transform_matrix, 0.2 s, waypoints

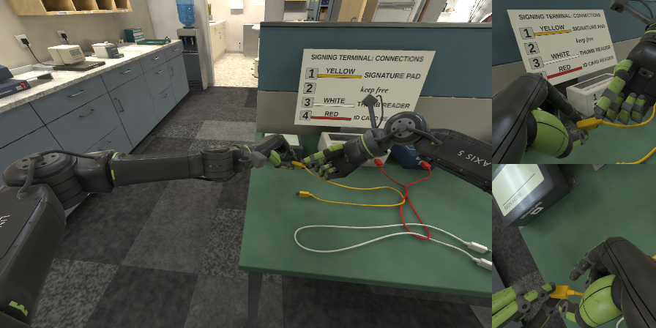R 535 -120 118, -10 95 -31, 51 -22 -83, 16, tips 15 25 124, 15 69 125, 6 44 74, -10 40 66, -22 39 59. L 540 -80 118, 17 -71 -68, -79 31 -52, 0, tips 16 -34 124, 16 -55 126, 6 -45 65, -10 -42 58, -21 -41 53. Base. Head 5 39. Camera 108 7 453, 77 7 -63, 9 -100 0
right matrix: 0.852 0.514 -0.100 0.535 0.241 -0.216 0.946 -0.120 0.464 -0.830 -0.308 0.118; gripper: 0.016; thumb: 0.015 0.025 0.124; index: 0.015 0.069 0.125; middle: 0.006 0.044 0.074; ring: -0.010 0.040 0.066; little: -0.022 0.039 0.059
left matrix: -0.584 -0.793 0.172 0.540 -0.630 0.309 -0.712 -0.080 0.512 -0.524 -0.681 0.118; gripper: 0.000; thumb: 0.016 -0.034 0.124; index: 0.016 -0.055 0.126; middle: 0.006 -0.045 0.065; ring: -0.010 -0.042 0.058; little: -0.021 -0.041 0.053
base: 0.000 0.000 0.000
head: 0.094 0.681

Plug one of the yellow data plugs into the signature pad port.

right matrix: 0.853 0.513 -0.098 0.534 0.237 -0.213 0.948 -0.109 0.465 -0.832 -0.303 0.115; gripper: 0.010; thumb: 0.015 0.029 0.124; index: 0.014 0.065 0.125; middle: 0.006 0.043 0.074; little: -0.021 0.039 0.059
left matrix: -0.584 -0.793 0.172 0.539 -0.630 0.309 -0.712 -0.080 0.512 -0.525 -0.680 0.119; thumb: 0.017 -0.042 0.122; index: 0.017 -0.047 0.123; middle: 0.006 -0.045 0.064
head: 0.092 0.681
